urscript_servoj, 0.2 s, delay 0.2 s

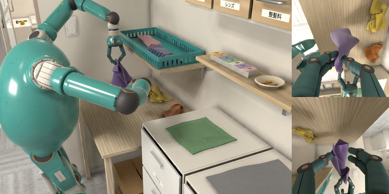R joints 65 64 -68 111 126 -33 -149, 406 -32 196, 0 86 -51, -100 1 1, 37, tips 0 -28 145, 12 27 146, -12 26 146. L joints 126 66 -105 112 -59 69 47, 400 137 311, -1 -11 -99, 97 -24 2, 1, tips 0 8 143, 12 -11 146, -12 -9 145. Torso joints 484. Base. Camera -68 -1414 868, 34 83 -43, 92 -39 -3
servoj([1.1282, 1.1238, -1.1948, 1.9440, 2.2015, -0.5841, -2.6003]) # right
rq_move(180) # right
set_thumb([0.000, -0.028, 0.145]) # right
set_index([0.012, 0.027, 0.146]) # right
set_middle([-0.012, 0.026, 0.146]) # right
servoj([2.1932, 1.1460, -1.8262, 1.9579, -1.0317, 1.2082, 0.8270]) # left
rq_move(253) # left
set_thumb([0.000, 0.008, 0.143]) # left
set_index([0.012, -0.011, 0.146]) # left
set_middle([-0.012, -0.009, 0.145]) # left
set_torso([0.484])
set_base([0.000, 0.000, 0.0000])

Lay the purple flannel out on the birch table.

servoj([1.0551, 1.0448, -1.1384, 1.8714, 2.2416, -0.5868, -2.6979]) # right
rq_move(189) # right
set_thumb([0.000, -0.026, 0.146]) # right
set_index([0.012, 0.024, 0.146]) # right
set_middle([-0.012, 0.025, 0.147]) # right
servoj([2.1713, 1.1522, -1.7869, 1.9567, -1.0391, 1.2366, 0.6482]) # left
rq_move(255) # left
set_thumb([0.000, -0.002, 0.138]) # left
set_index([0.012, -0.001, 0.142]) # left
set_middle([-0.012, 0.000, 0.141]) # left
